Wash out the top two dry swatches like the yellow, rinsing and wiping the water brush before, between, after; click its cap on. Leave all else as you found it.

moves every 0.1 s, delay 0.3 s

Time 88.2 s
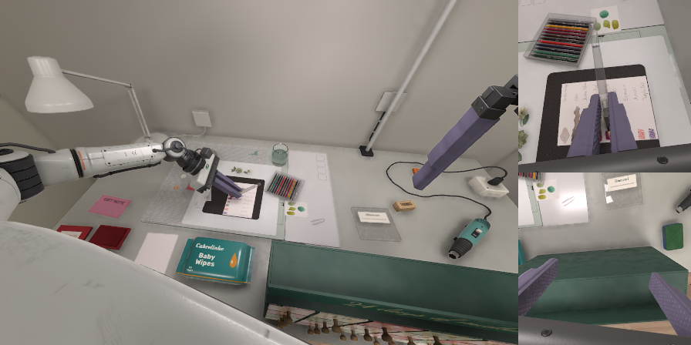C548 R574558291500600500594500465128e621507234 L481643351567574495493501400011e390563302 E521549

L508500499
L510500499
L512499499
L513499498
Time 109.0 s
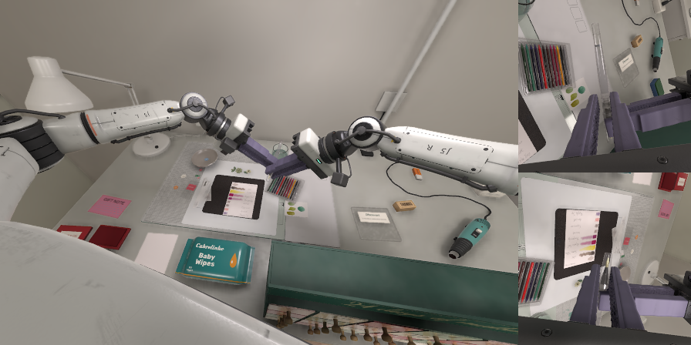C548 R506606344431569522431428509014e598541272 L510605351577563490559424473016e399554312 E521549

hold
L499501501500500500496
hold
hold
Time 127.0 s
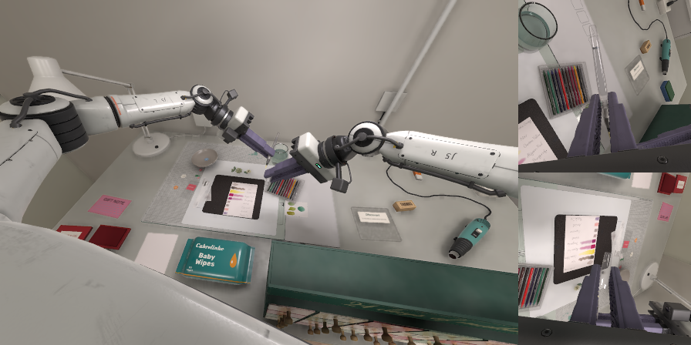C548 R505606341431569522431428508013e599540271 L509609367576564488558426466011e410549319 E521549

L510486489
L511484486
L506489484500500499500
L500497482
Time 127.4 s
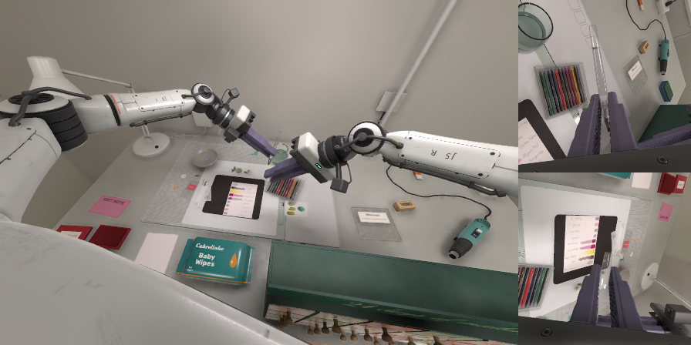C548 R505606341431569522431428508013e599540271 L510607365576564488558426466011e409548320 E521549

L496502483e489496495
L495503484
L495502485
L495503486
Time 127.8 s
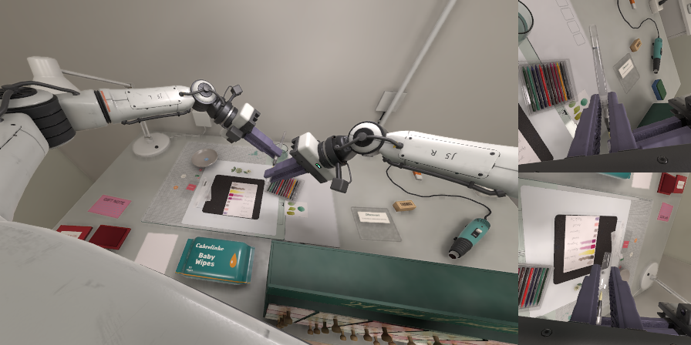C548 R505606341431569522431428508013e599540271 L513603359576564489557426466011e406545318 E521549

L496503489
L497502491
L497502491
L498502492
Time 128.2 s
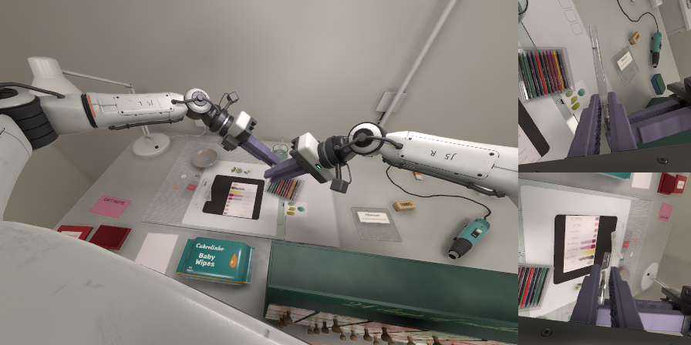C548 R505607341431569522431428508013e599540271 L511604352576564488557425466011e401544316 E521549

hold
L500501498
hold
hold
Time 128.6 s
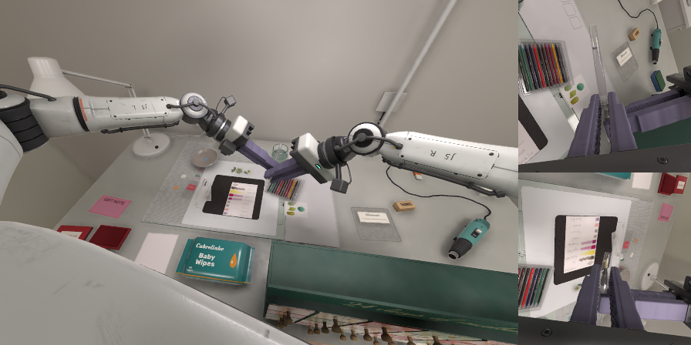C548 R505607341431569522430429508013e599540271 L510605348576564489557425466011e398544314 E521549

R500499502 L500501499499501500490
R501499503 L500501498
R502499504501501500500 L500501497
R502498505 L500502495499501501500
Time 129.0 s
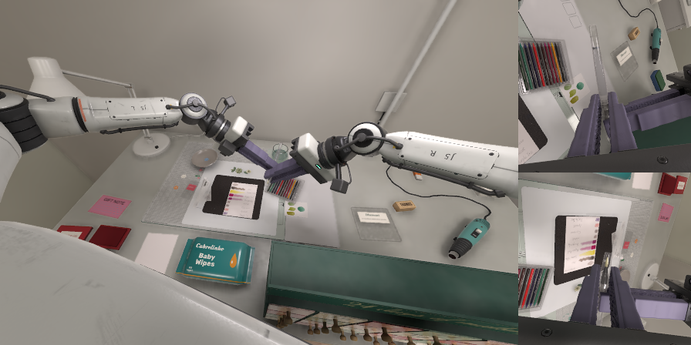C548 R505607341431569522430429508013e599540271 L509605348576564488557425466011e398544314 E521549

R503498506502502500500 L500502493
R505498509 L500502491498502501500
R506497511503503499500 L500503489498503501500
R507497513 L500503487497504501500
